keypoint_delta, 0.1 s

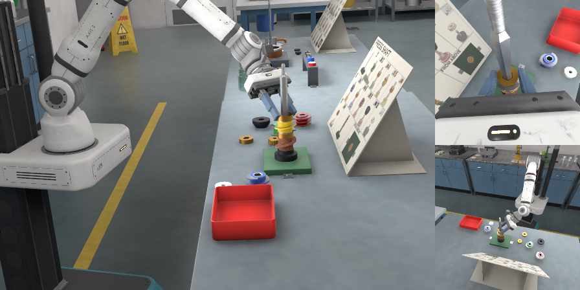R 140 463 1529, 37 65 -67, -88 0 -48, 41. Camera 1383, -2 33 94, 100 7 0

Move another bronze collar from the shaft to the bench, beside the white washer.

R500486500490501495510501505
